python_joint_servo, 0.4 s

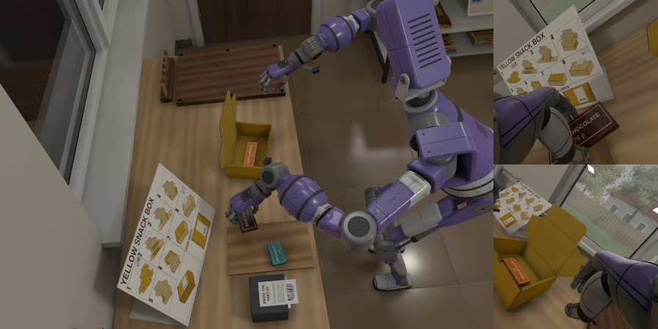R joints 119 86 -95 118 57 -28 34, 548 -309 163, 36 11 -93, 89 28 37, 27, tips 15 26 124, 21 68 126, 4 68 125, -13 68 121. L joints 108 43 -76 91 47 -76 63, 648 206 116, 0 1 -100, -97 -24 0, 50, tips 15 -13 124, 21 -78 125, 4 -78 125, -13 -78 121. Torso joints 345. Base. Camera 536 999 1429, 6 -60 -80, -100 -1 -7
right.servo_j([2.076, 1.493, -1.656, 2.055, 0.995, -0.488, 0.592])
right.gripper.move(0.027)
right.move_thumb(0.015, 0.026, 0.124)
right.move_index(0.021, 0.068, 0.126)
right.move_middle(0.004, 0.068, 0.125)
right.move_ring(-0.013, 0.068, 0.121)
left.servo_j([1.888, 0.746, -1.334, 1.586, 0.819, -1.328, 1.101])
left.gripper.move(0.050)
left.move_thumb(0.015, -0.013, 0.124)
left.move_index(0.021, -0.078, 0.125)
left.move_middle(0.004, -0.078, 0.125)
left.move_ring(-0.013, -0.078, 0.121)
torso.move(0.345)
base.move(0.000, 0.000, 0.000)

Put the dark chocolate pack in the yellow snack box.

right.servo_j([2.077, 1.494, -1.655, 2.055, 0.998, -0.489, 0.589])
right.gripper.move(0.026)
right.move_index(0.021, 0.067, 0.125)
left.servo_j([1.929, 0.552, -1.363, 1.571, 0.861, -1.302, 0.998])
left.gripper.move(0.035)
left.move_thumb(0.014, -0.028, 0.122)
left.move_index(0.021, -0.069, 0.124)
left.move_middle(0.004, -0.073, 0.124)
left.move_ring(-0.013, -0.077, 0.122)
